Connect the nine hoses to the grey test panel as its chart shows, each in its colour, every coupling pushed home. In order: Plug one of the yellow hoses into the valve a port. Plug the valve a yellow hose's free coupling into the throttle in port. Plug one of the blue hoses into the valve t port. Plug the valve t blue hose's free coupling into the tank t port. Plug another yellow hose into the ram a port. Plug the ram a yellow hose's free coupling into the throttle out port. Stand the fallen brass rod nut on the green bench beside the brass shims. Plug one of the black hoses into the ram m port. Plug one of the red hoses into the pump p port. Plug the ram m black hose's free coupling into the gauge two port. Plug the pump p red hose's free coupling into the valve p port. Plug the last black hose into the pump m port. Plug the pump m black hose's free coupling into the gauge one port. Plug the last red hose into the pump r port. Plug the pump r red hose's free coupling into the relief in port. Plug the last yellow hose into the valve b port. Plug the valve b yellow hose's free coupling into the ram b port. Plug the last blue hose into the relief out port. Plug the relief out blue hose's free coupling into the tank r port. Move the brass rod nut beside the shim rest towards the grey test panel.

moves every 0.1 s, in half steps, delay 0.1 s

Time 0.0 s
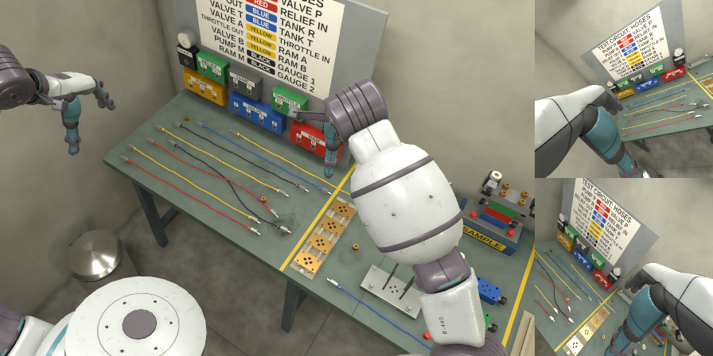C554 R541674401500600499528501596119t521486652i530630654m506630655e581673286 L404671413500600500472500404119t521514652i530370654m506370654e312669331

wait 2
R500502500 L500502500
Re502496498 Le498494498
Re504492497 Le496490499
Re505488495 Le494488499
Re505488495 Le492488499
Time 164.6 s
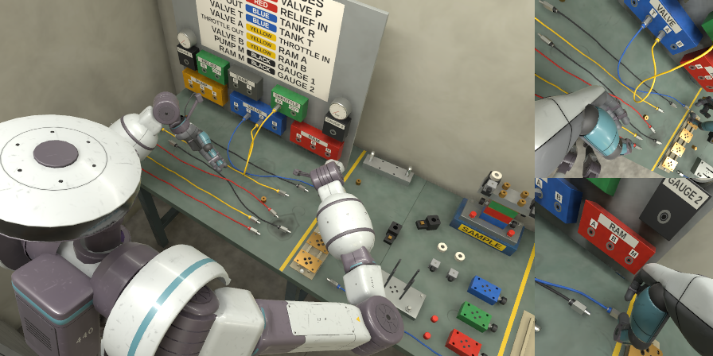C554 R558807466502600504546496589015t525533633i526584635m508554593e566751327 L465775468565540436505413451030t521467654i533417655m509416655e342782437

Lt500519502i497478503m498520483
Lt500534501i496464501m498526463
Lt500538498i492464497m500521451
Lt501528496i493477495m501509459
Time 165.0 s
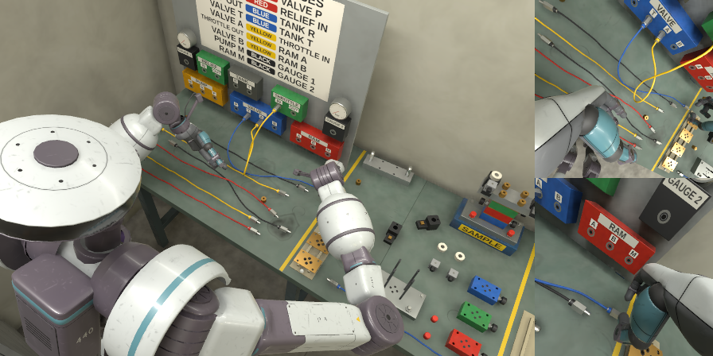C554 R558807467502600504546496589015t525533633i526584635m508554593e566751327 L465775468565540436505413451058t521493656i530387658m507441626e342782437

Li493490496m501503480
Lm501501493
Lm500500496
hold
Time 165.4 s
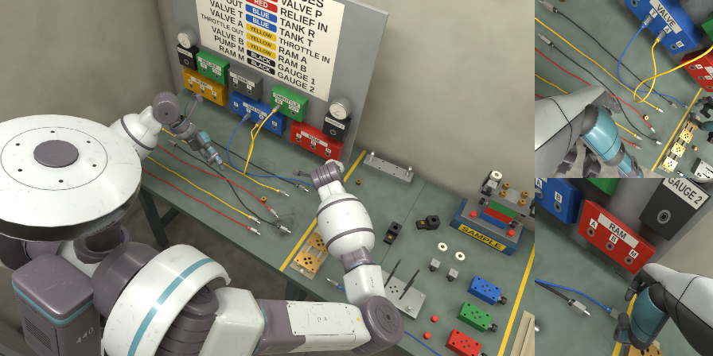C554 R558807467502600504546496589015t525533633i526584635m508554593e566751327 L465775468565540436505413451082t522513652i522374654m508446596e342782437

hold
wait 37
R500502500 Lt500492501i500504500
R500508498 Lt500488501i500507500
R502512498498500498500 Lt499487501i499509500
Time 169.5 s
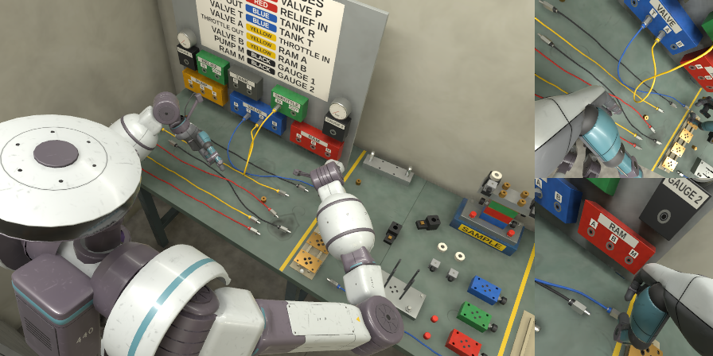C554 R558807467502600504546496589015t525533633i526584635m508554593e566751327 L465775468565540436505413451080t522512652i522377655m508446593e342782437

R502512498 Lt499488500i499507498
R500510500 Lt500489500i500507499
R500512498 L500500500502500498500t500489500i500508500
R500512498 Lt500489500i500510500
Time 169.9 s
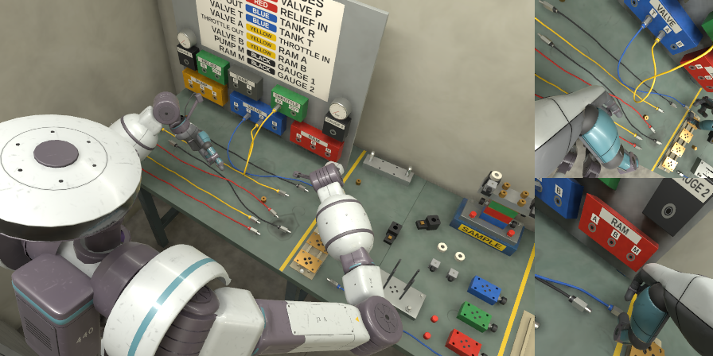C554 R559810466502600503546497589015t525533633i526584635m508554593e566752327 L465775468565540436505413451055t521493653i521390654m508446593e342782437

R500512498 L500500500500500500500t500489500i500511500
R500512500 Lt500489500i500511500
R502512500 Lt500490500i500510500
R500512500 Lt500491500i501511500
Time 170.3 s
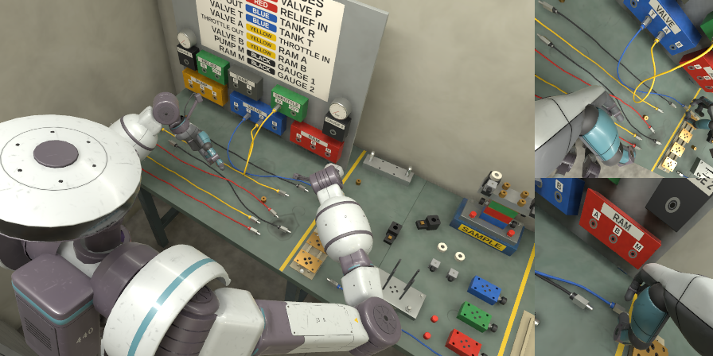C554 R559812466502600503546497589015t525533633i526584635m508554593e565753327 L465775468566540436505413451035t521480653i521403655m508446593e342782437

R500512500 Lt500491500i501511500
R500512500 Lt500491500i500505500
R500510500 Lt500498500i500505500
R500510500 Lt500497500
